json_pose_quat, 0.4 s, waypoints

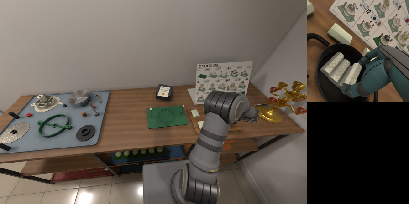R 395 -351 45, 0 -2 -100, 97 -26 0, 31, tips 13 9 104, 13 68 105, 5 37 56. Base. Head -6 47. Camera 19 150 662, 68 -7 -73, -10 -99 0
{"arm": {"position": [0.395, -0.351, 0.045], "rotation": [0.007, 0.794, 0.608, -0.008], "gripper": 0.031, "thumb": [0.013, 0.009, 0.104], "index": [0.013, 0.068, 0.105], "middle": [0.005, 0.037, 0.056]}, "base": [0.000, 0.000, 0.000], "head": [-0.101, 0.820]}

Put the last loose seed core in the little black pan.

{"arm": {"position": [0.388, -0.370, 0.042], "rotation": [-0.001, 0.791, 0.612, -0.001], "gripper": 0.016, "thumb": [0.014, 0.021, 0.103], "index": [0.014, 0.057, 0.104], "middle": [0.005, 0.038, 0.053]}, "head": [-0.103, 0.820]}
